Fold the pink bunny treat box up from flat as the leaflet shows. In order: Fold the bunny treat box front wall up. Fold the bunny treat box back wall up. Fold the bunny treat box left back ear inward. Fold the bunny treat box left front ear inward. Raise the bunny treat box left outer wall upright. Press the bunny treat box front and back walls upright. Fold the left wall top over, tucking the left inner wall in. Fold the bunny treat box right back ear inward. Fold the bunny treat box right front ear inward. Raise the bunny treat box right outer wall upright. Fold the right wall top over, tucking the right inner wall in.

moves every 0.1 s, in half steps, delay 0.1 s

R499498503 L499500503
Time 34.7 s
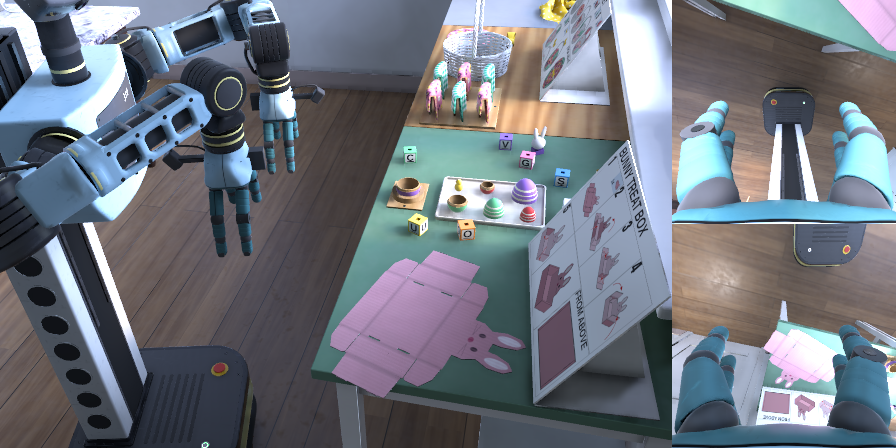C537 R451649449500600500500500600112t519434631i519566631m481566631r481434631e392611402 L459668532500600500500500400112t519566631i519434631m481434631r481566631e438624605

R496494501 L499494503
R496482501e503482501 L499482503e500484500
R496464501e502464499 L496464501e500466500
R499446503e503446501 L496448501e500448500
R499436503e503440503 L496436501e499442498
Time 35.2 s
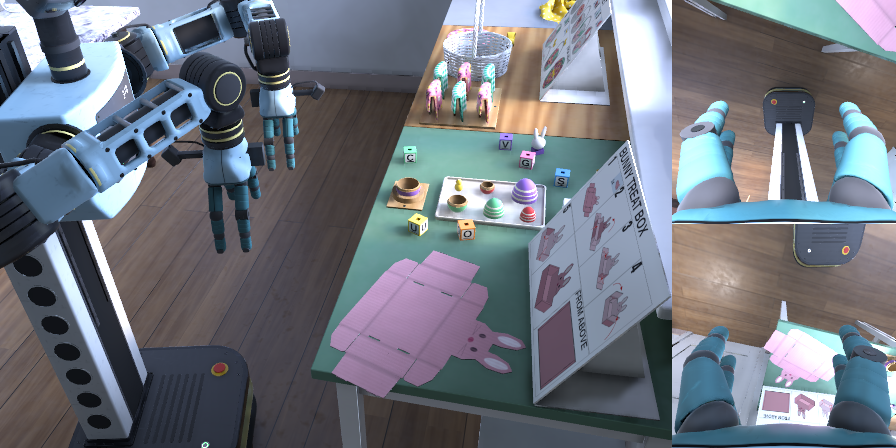C537 R450646449500600500500500600112t519434631i519566631m481566631r481434631e392608402 L459665532499600500500500400112t519566631i519434631m481434631r481566631e438621605

R499436503e503442503 L499436503e499442498
R497440503e501444502 L499440503e499446498
R496446501e501446502 L498446501e500450500
R498448501e501448502 L498448501e502450499
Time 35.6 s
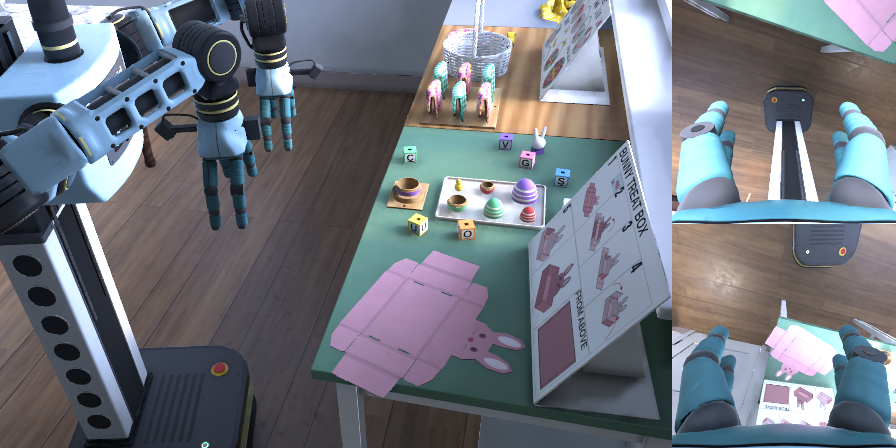C537 R450635449500600500500500600112t519434631i519566631m481566631r481434631e393599402 L459654532499600500500500400112t519566631i519434631m481434631r481566631e438611605

R498450501e503450501 L496450501e500452500
R499456503e502452499 L497458503e500456500
R497472503e502464499 L497472503e501466502
hold
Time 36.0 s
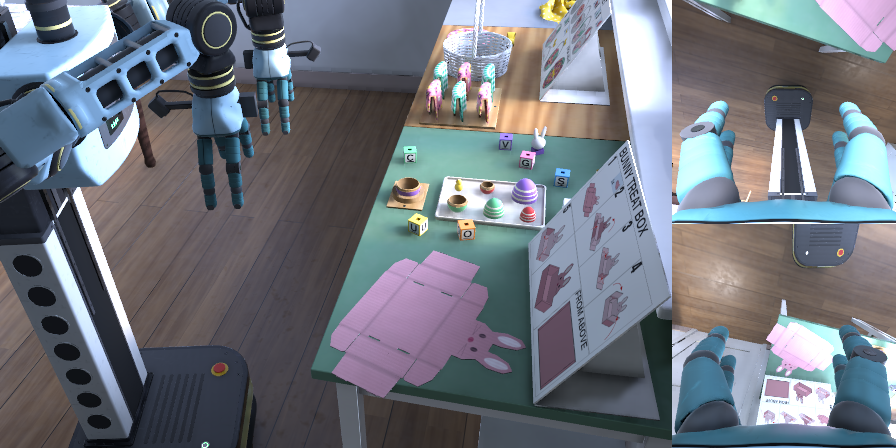C537 R451627449500600500500500600112t519434631i519566631m481566631r481434631e392590402 L459646532500600500500500400112t519566631i519434631m481434631r481566631e438603605

hold
hold
hold
B503500498
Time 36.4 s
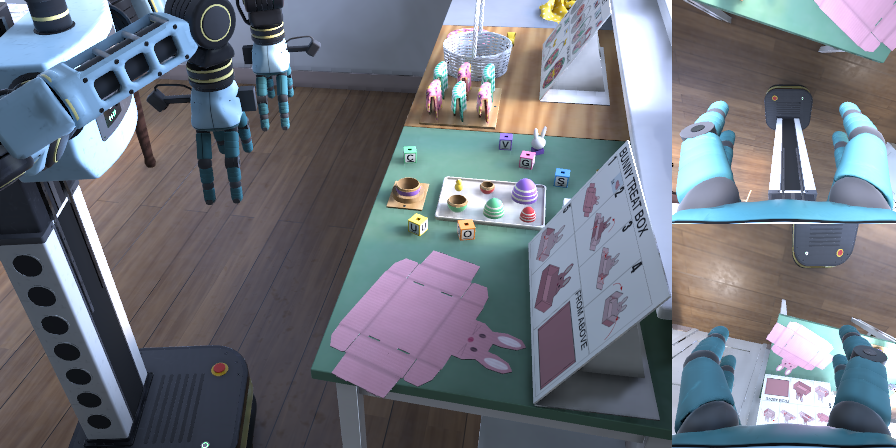C537 R450626449500600500500500600112t519434631i519566631m481566631r481434631e392588402 L459644532499600500500500400112t519566631i519434631m481434631r481566631e438600605

B509500493
B518501487
L504502500 B526501481
B533501476
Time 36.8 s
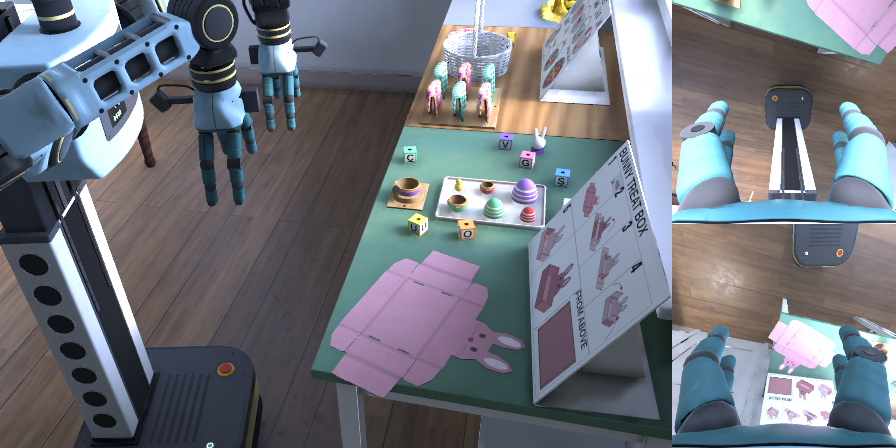C537 R453625447500600500503500600112t519434631i519566631m481566631r481434631e394587402 L464644530500600500497500400112t519566631i519434631m481434631r481566631e443601603

B540502472
B546502467
B550501464
R498498501 B553501462
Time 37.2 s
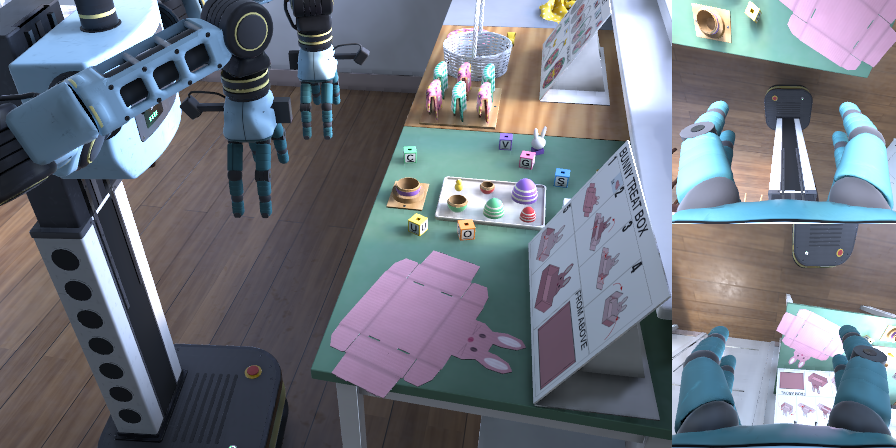C537 R465625439500600500512500599112t519434631i519566631m481566631r481434631e401587399 L484644520499600500488500401112t519566631i519434631m481434631r481566631e467601596

B555501460
B555501460
B554501461
B552501462
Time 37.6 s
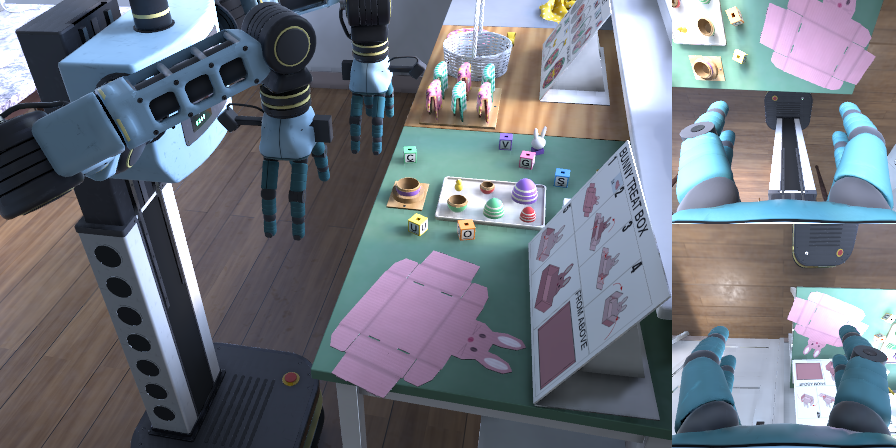C537 R478626426500600500524500597112t519434631i519566631m481566631r481434631e409588395 L507644505499600500476500403112t519566631i519434631m481434631r481566631e499600582

B548501465
B544502468
B538502472
B531501477
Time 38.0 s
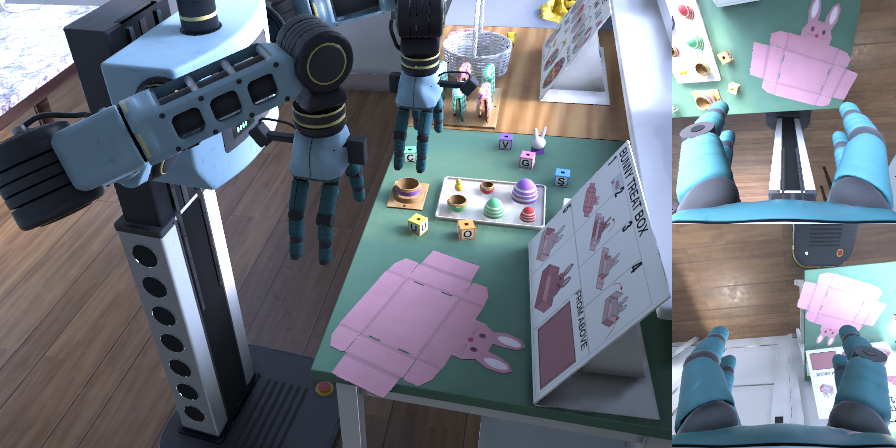C537 R488626414500600500534500594112t519434631i519566631m481566631r481434631e416588390 L524644489499600500466500406112t519566631i519434631m481434631r481566631e526600567

B523501483
B515501489
B507500495
hold
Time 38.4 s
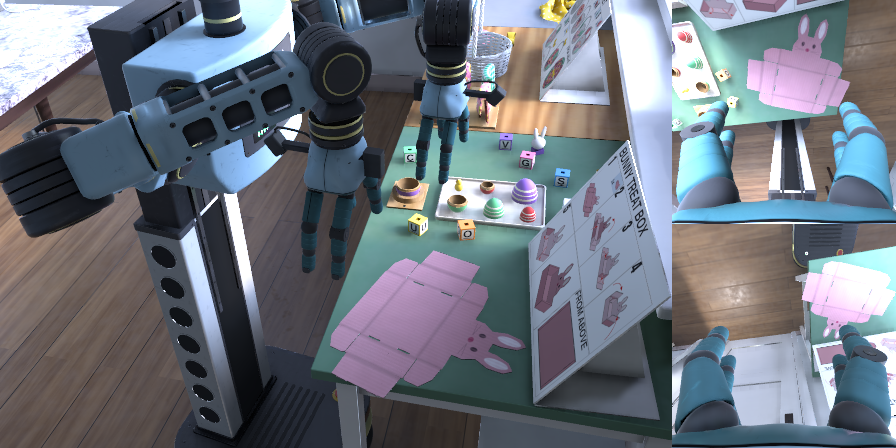C537 R492626408500600500538500592112t519434631i519566631m481566631r481434631e420588387 L532644482499600500462500408112t519566631i519434631m481434631r481566631e539600558

hold
hold
hold
hold
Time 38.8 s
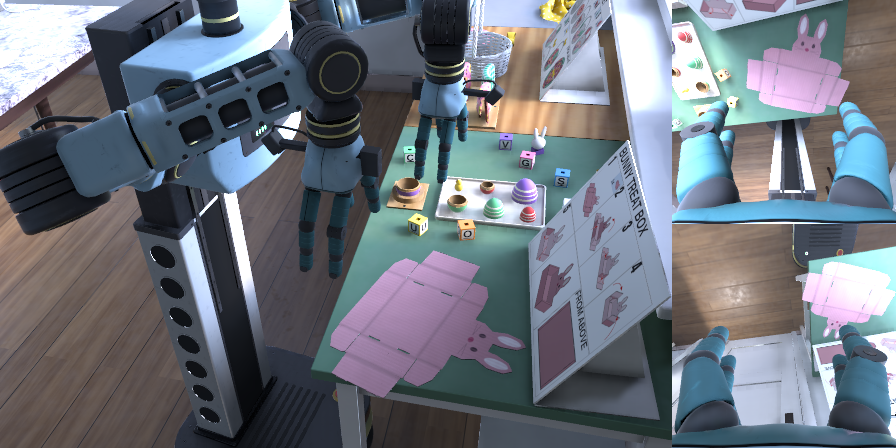C537 R491625408500600500538500592112t519434631i519566631m481566631r481434631e420588387 L531644482500600500462500408112t519566631i519434631m481434631r481566631e539600557

hold
hold
hold
hold
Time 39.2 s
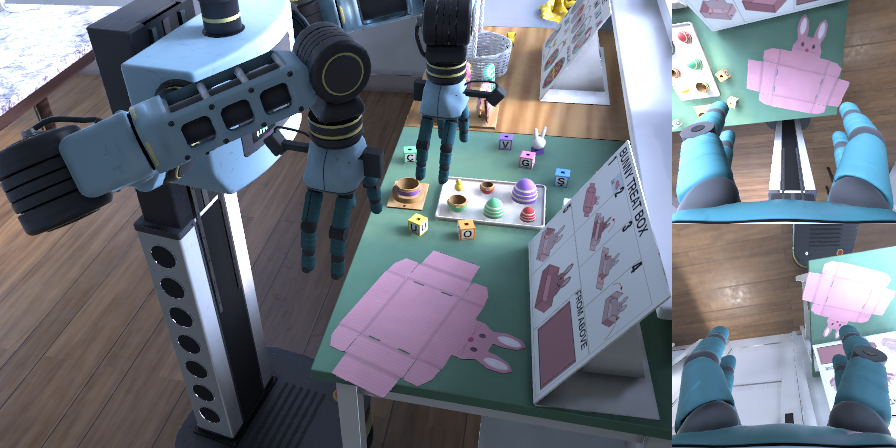C537 R492625408500600500538500592112t519434631i519566631m481566631r481434631e420588387 L531644482499600500462500408112t519566631i519434631m481434631r481566631e539600557

hold
hold
hold
hold
R516522529510500493500t500503500i500497500m500497500r500503500e510516493 L511512531489502494500t500497500i500504500m500504500r500496500
